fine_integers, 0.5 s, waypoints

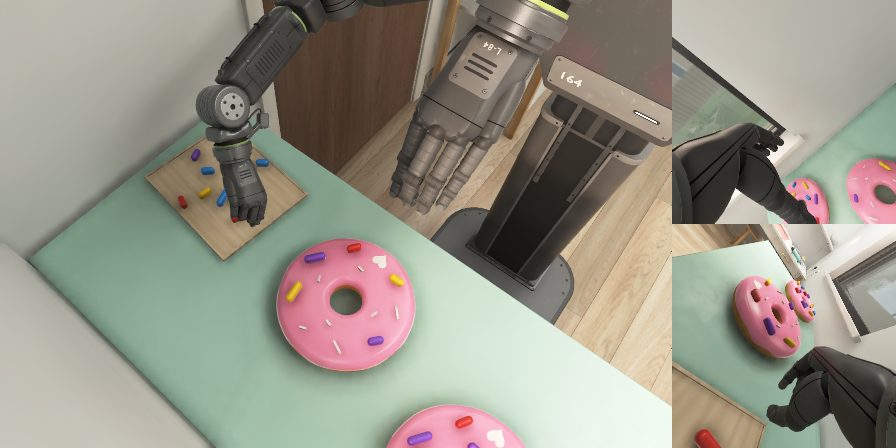R 524 -398 898, 26 -8 -96, 29 96 0, 13, tips 12 22 104, 13 57 106, 5 37 60, -8 34 53, -18 33 49. L 515 -90 1325, 0 0 -100, -100 0 0, 81, tips 13 10 103, 18 -89 104, 3 -90 105, -11 -90 102, -24 -88 86. Base. Camera 783 14 1683, -38 -31 -87, -63 77 1
52393,-39825,89762,4225,28349,-528,1256,1233,2156,10432,1294,5690,10554,539,3656,6025,-805,3366,5342,-1839,3337,4880,51520,-8970,132485,22212,-22199,-39,8060,1263,1033,10330,1774,-8904,10425,333,-8954,10525,-1054,-9010,10210,-2365,-8788,8574,0,0,0

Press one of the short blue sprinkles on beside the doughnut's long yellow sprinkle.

47482,-56090,87931,9119,26482,-1602,1256,1245,2140,10435,1203,5690,10554,539,3652,6198,-805,3365,5524,-1780,3231,5024,51497,-8991,132472,22215,-22199,-49,8060,1263,1033,10330,1774,-8904,10425,333,-8954,10524,-1054,-9010,10210,-2365,-8788,8574,-24,-15,-1
